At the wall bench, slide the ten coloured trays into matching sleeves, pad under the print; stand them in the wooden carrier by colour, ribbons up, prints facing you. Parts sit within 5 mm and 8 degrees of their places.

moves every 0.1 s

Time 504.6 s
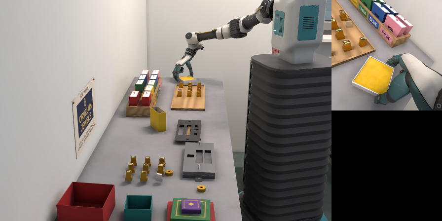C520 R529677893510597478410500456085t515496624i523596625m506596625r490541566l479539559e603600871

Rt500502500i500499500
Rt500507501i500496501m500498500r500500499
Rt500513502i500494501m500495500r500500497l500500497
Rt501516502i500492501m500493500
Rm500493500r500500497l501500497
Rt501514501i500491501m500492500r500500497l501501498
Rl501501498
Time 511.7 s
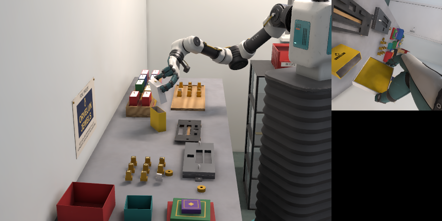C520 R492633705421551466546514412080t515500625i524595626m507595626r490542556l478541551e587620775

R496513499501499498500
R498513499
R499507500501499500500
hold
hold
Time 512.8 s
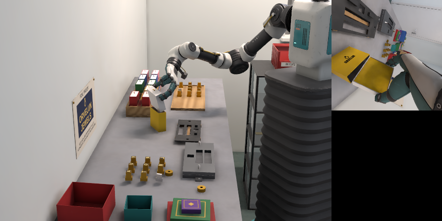C520 R491642705423554465548513413080t515500625i524595626m507595626r490542556l478541551e587623770

R499501496
R498499494
R498499494
R500499496499500502500
R502499498497500505500
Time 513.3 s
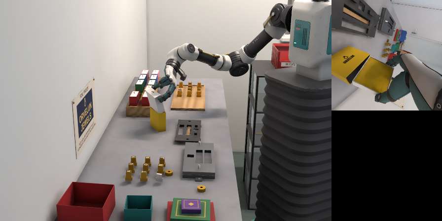C520 R489643702423553465548513413080t515500625i524595626m507595626r490542556l478541551e587625767

R504500500495500508500
R506501501494500509500
R507502502494500510500t500513500r500501499
R507504502493500510500
R506506502493500508500
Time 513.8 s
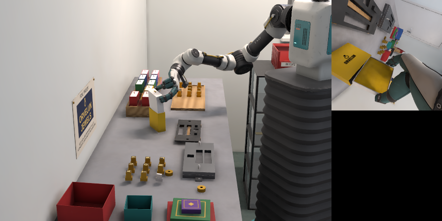C520 R492644703416536461546512412080t515500624i524595626m507595626r490543556l478541551e593624774

R505508503493501505500
R504509505492500503500
R504510507492500502500
R503509507494500500500
R503508505496500499500
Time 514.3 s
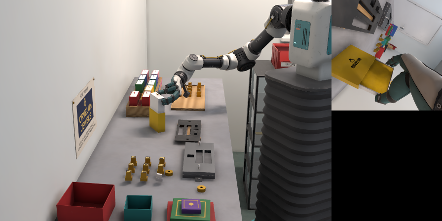C520 R493649706414526457545503411080t515499624i524594626m507594626r490543556l478541551e596622779

R501504502
R501500500
hold
hold
R501505499
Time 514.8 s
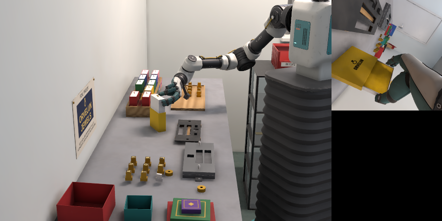C520 R494650707414526457545501411080t515499624i524594626m507594626r490543556l478541551e596622779

R501511499
R501514499
R500513499t500510501i500494500m500495500
R500508499t500503500i500498500m500498500
Rt500499500i500501500m500501500
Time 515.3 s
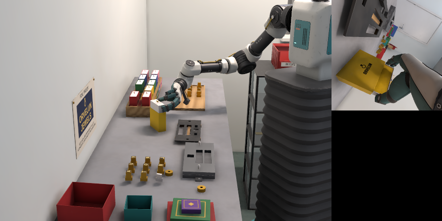C520 R493657707414526457545501411082t515498624i524595625m507595626r490543556l478541551e596625776

Rt500497500i500503500m500503500
Rt500496500i500505500m500505500
Rt500490499i500509499m500511500r500498504l500499502
Rm500509500r500499504l501498505
Rt500495499r500498507l500499504
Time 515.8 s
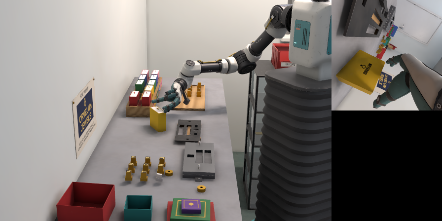C520 R493657707414526457545501411096t515488623i524605625m507606626r490541559l479540554e596625776

Ri500501500
Rr500500504l500500502
Rr500500502
Rr500500502
Rl500500502
Rr500500502
hold
Rl501500501
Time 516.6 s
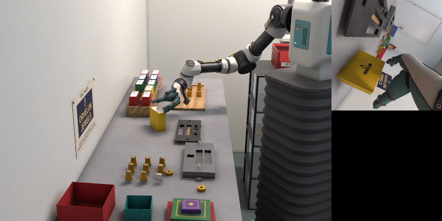C520 R493657707414526457545501411096t515488623i524605625m507606626r490540566l478540559e596625776

R501494499
R501485499
R502478498500500498500t500512502i500488501m500488500
R502476497500500496500
R503478496500501491500t500513501i500489500m500489500
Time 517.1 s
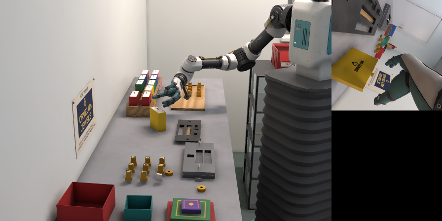C520 R494650707415529457545500411084t515497625i524594626m507597626r490541566l479540559e596622779

R502484494500502486500t500510499i500491499m500489499
R502492492500504481500t500509500i500491500m500489500
R501497491501505477500t500504500i500496500m500495500
R500501492501508475500t500501500
R499503494502511474500t500505500i500498500m500499500r500500499
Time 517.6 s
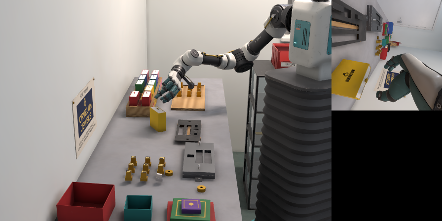C520 R495648704426557463536486408064t515507625i524585626m507586626r490541566l479540559e593624775

R499504496502514473500t500503500i500498500m500497500
R498503497502517473500t500503500i500498500
R497503498502520474500t500499500m500499500
R496502499503523475500t500500499
R496500500502526476500
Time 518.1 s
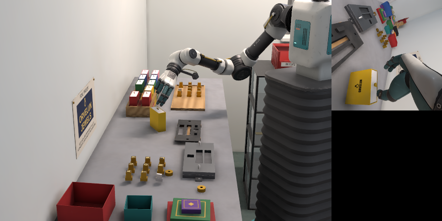C520 R494652704453587485497481402059t515510624i524583626m507584626r490540566l479540559e588629761

R496498500501528478500
R496497501500529480500t500500501
R496496501500529483500t500500501
R496495501499530485500
R496494500498532486500
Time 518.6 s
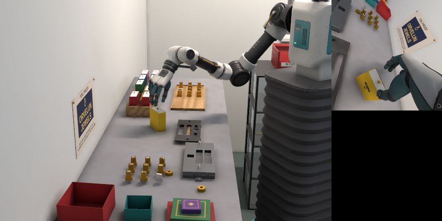C520 R492651705483598501444491418058t515510625i524583626m507584626r490540566l479540559e584632747

R496494500498531488500
R497495500497529490500
R498498500497525493500
R499501500498519496500
R500502500499511498500
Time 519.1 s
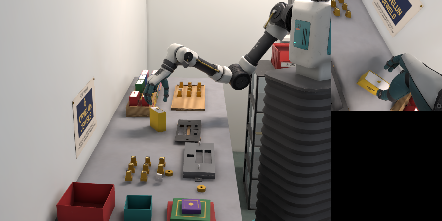C520 R491651706500600500412500453058t515510625i524583626m507584626r490540566l479540559e583633737

R500500500500505499500
hold
hold
hold
R503506500500499501500t500502500i500499500m500498500
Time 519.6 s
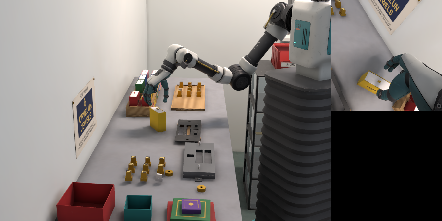C520 R491651706501600500410501457058t515510625i524583626m507584626r490540566l479540559e583633736

R503514501t500507499i500497499m500496499r500500499l500500499
R503519501500499500500t500502500i500499500m500498500r499500500l500499500
R502518500t500507499i500496500m500496499r500500499l500500499
R502516499t500499500i500499500m500499500r500500501l500500501
R502514500
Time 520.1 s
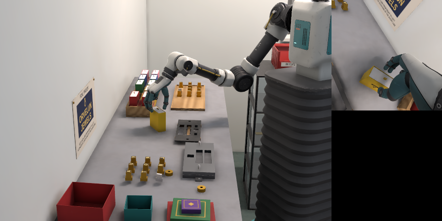C520 R491660706500600500410500456048t515517624i524579625m507579625r490540565l479539559e586635736

R501507500i500501500
Rt500498500m500501500
hold
Rt500506500i500494500m500494500
Rt500512500i500488500m500488500
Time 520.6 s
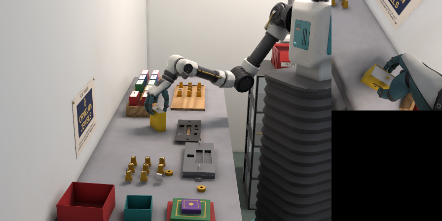C520 R491663706500600500410500456046t515516624i524577625m507577625r490540566l479539560e587636736

Ri500488500
Rt500504500i500499500m500499500r500500499
Rt501508498i500498499m500498499r500500497l500500498
Rt501514497i499495499m499496498
Rt501512497m499494498r500500497l501500497
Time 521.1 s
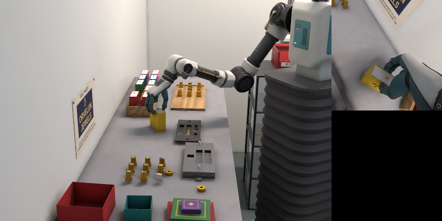C520 R491663706500600500410500456032t515525624i524572625m506572625r490540564l478539558e587636736

Rt500511498i499492499m500492498r500500497
Rt501512497i499491498m500492498r500500497l501501498
Rr500500497l501500498
Ri499493498r500500497l500500498
hold
R501493499m500494498r500501497l500500498
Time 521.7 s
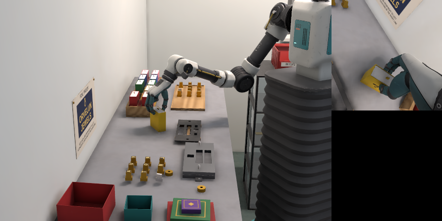C520 R491663706500600500410500456031t515524624i523570625m506570625r491540559l479540554e587636736

R501485498500499501500
R500476495499499503500
R499471492498498506500t500513497r499501499l500501499
R498465491498498509500
R497457492498498512500
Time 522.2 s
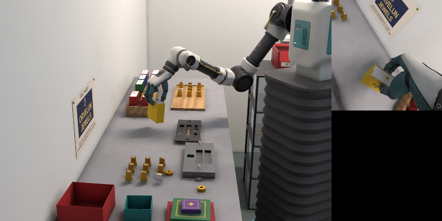C520 R490649703490599498412490454031t515524624i523570625m506570625r490542557l478541552e585635736

R496449498499500514500r500501499l500501499
R494442508500501516500
R492440518501503516500
R490442528503505516500
R489448536505506514500
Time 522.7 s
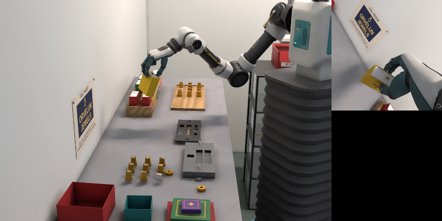C520 R484621712463593501416467457031t515524624i523570625m506570625r490542556l478542551e582632743

R488453542506508512500
R486458546506509511500
R486462548506510509500
R485468552506511507500
R484473555506511505500
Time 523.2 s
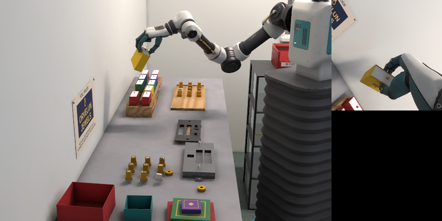C520 R476601738451585518415458468031t515524624i523570625m506570625r490542556l478542551e577620763

R483481557505512503500
R482488559503513501500
R482501559500512498500
R483515558498512496500
R487529551495511494500
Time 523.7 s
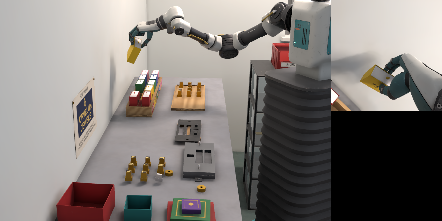C520 R466602769459586529409461486031t515524624i523570625m506570625r490542556l478542551e577606779

R491542542492510492500
R495552532491508491500
R499558521490507491500
R502556512490505492500
R505550505491504492500
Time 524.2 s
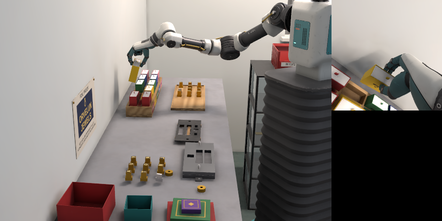C520 R465631782476596517403475503031t515524624i523570625m506570625r490542556l478542551e579608779

R507543501492503493500
R507535499494502495500
R506525498496501497500
R503510498
hold
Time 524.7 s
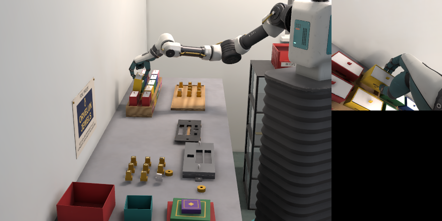C520 R467645781483598509402482508031t515524624i523570625m506570625r490542556l478542551e580612776

R501497499500500500500
hold
R502498500
R502501500500501500500
R502505499
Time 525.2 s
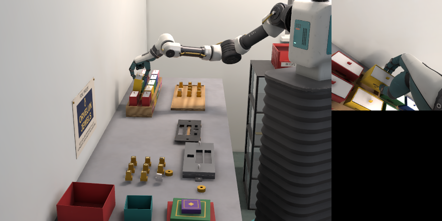C520 R467646781483598509402483508031t515524624i523570625m506570625r490542556l478542551e580612776

R501506498
R501505499
R502502498
R504501497
R503500496500500499500
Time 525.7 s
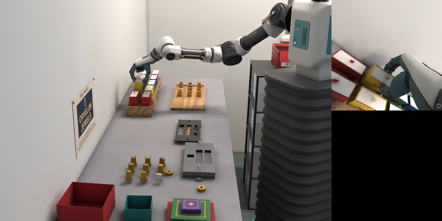C520 R468649781483598509402483508031t515524624i523570625m506570625r490542556l478542551e580614775

R502499497500500497500
R499500499499500495500
R496501501498500494500
R494504503496500493500
R494507504495500492500
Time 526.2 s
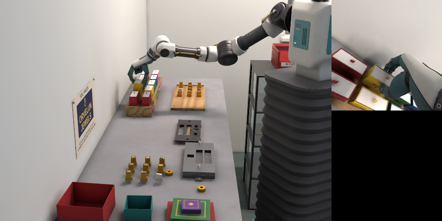C520 R466651781494600505401493509031t515524624i523570625m506570625r490542556l478542551e574612770

R495510504495500493500
R496512503496500495500
R499512502498500497500
R501512501
R502509501
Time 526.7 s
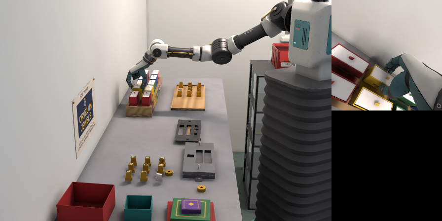C520 R464658783501600500400501509031t515524624i523570625m506570625r490542556l478542551e567609763

R502506500
hold
hold
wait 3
R503497499
hold
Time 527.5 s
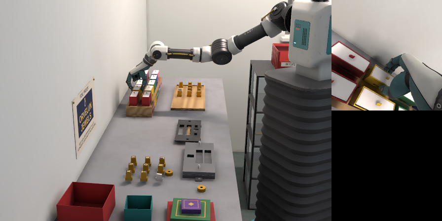C520 R464660783501600500400501509031t515524624i523570625m506570625r490542556l478542551e567609762

hold
hold
Rt501507499i500497500m500497499
Rt500499500i500499500m500499500
Rt500498500i500502500m500502500
Rt500496500i500504500m500504500
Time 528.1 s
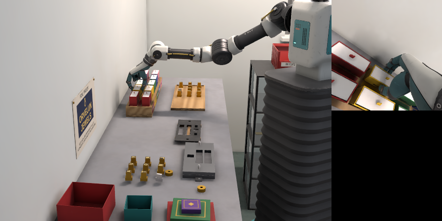C520 R465660783501600500400501509034t515522624i523571625m506571625r490542556l478542551e567610762

Rt500497500i500505500m500505500
Rt500497500i500503500m500503500
Rt500498500m500502500r500498503l500499504
Rt500498500i500501500r500498506l500499503
R502494499r500499505l501498506
